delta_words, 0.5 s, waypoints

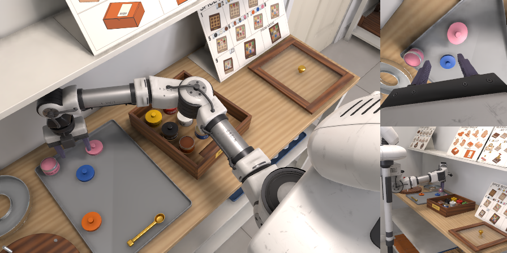R -342 884 534, 0 100 -2, 94 0 34, 66. Base. Camera 967, 1 82 58, 100 -1 0

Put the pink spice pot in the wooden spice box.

R left 89 down 18 near 24 ccw 5 tipleft 1 B500500500
